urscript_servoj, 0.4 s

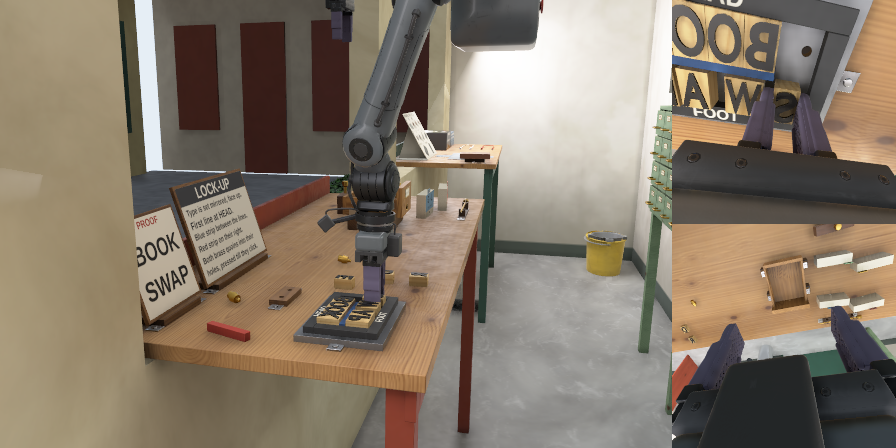R joints -30 139 41 111 -73 38 147, 447 -294 551, 0 0 -100, 0 -100 0, 94. L joints 15 82 -83 104 -24 -21 -82, 168 471 37, 0 0 -100, 1 -100 0, 23. Torso joints 731. Base. Camera -73 1505 395, 28 -94 -21, -96 -29 -1
servoj([-0.5215, 2.4280, 0.7241, 1.9342, -1.2751, 0.6606, 2.5601]) # right
rq_move(0) # right
servoj([0.2647, 1.4333, -1.4410, 1.8219, -0.4184, -0.3617, -1.4254]) # left
rq_move(193) # left
set_torso([0.731])
set_base([0.000, 0.000, 0.0000])

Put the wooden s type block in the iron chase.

servoj([0.2619, 1.4385, -1.4408, 1.7940, -0.4143, -0.3326, -1.4396]) # left
rq_move(255) # left
set_base([0.000, 0.000, -0.0001])
